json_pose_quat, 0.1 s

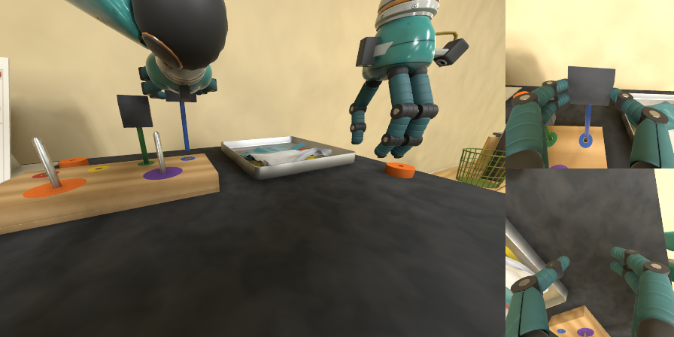R 457 -188 110, 1 1 -100, -100 0 -1, 61, tips 0 -39 146, 12 39 147, -12 39 147. L 579 151 193, 90 40 -14, 40 -91 -1, 57, tips 0 38 145, 12 -36 147, -12 -36 147. Base. Head 0 20. Camera 192 0 159, 94 0 -34, 0 -100 0
{"right": {"position": [0.457, -0.188, 0.110], "rotation": [0.006, -0.706, 0.708, 0.000], "gripper": 0.061, "thumb": [0.000, -0.039, 0.146], "index": [0.012, 0.039, 0.147], "middle": [-0.012, 0.039, 0.147]}, "left": {"position": [0.579, 0.151, 0.193], "rotation": [0.138, -0.741, -0.154, -0.639], "gripper": 0.057, "thumb": [0.000, 0.038, 0.145], "index": [0.012, -0.036, 0.147], "middle": [-0.012, -0.036, 0.147]}, "base": [0.000, 0.000, 0.000], "head": [0.001, 0.350]}

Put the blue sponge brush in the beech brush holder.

{"right": {"position": [0.457, -0.188, 0.111], "rotation": [0.006, -0.706, 0.708, -0.001]}, "left": {"position": [0.578, 0.152, 0.187], "gripper": 0.042, "thumb": [0.000, 0.021, 0.142], "index": [0.012, -0.022, 0.144], "middle": [-0.012, -0.022, 0.145]}}
